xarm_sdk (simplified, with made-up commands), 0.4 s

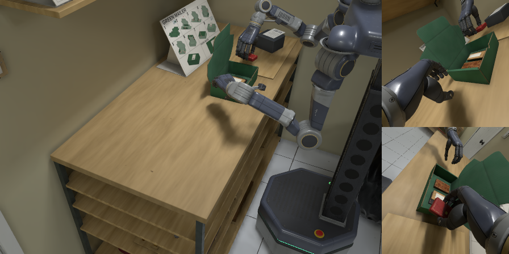R 478 -159 938, 1 1 -100, 20 98 1, 40, tips 15 18 124, 21 73 125, 4 72 125, -13 72 122, -28 90 109. L 482 151 914, 34 -36 -87, -59 63 -50, 45, tips 15 -17 124, 21 -77 125, 4 -77 125, -13 -78 121, -28 -80 109. Base. Camera 68 1361 1762, 33 -70 -64, -90 -43 0
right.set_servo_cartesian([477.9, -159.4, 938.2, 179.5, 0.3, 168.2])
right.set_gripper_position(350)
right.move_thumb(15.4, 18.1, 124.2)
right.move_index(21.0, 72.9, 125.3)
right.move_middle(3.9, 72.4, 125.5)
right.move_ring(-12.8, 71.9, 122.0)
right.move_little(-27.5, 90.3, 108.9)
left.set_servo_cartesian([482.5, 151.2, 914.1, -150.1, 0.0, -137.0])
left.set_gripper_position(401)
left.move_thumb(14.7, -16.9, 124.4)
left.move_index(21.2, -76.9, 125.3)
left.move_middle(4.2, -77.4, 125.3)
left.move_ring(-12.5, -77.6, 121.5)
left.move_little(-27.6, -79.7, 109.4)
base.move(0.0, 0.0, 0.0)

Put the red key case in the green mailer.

right.set_servo_cartesian([497.8, -77.7, 924.0, 179.1, 0.3, 181.0])
right.set_gripper_position(220)
right.move_thumb(15.0, 35.9, 120.4)
right.move_index(20.9, 63.3, 123.4)
right.move_middle(4.1, 66.9, 123.3)
right.move_ring(-11.8, 67.9, 121.0)
right.move_little(-27.4, 90.4, 108.9)
left.set_servo_cartesian([482.7, 151.7, 914.1, -150.1, 0.0, -137.1])
left.set_gripper_position(404)
left.move_thumb(14.8, -17.0, 124.5)
left.move_index(21.2, -77.5, 125.6)
left.move_middle(4.2, -77.4, 125.2)
left.move_ring(-12.5, -77.7, 121.5)
left.move_little(-27.6, -79.9, 109.3)
base.move(-0.1, 0.2, 0.0)
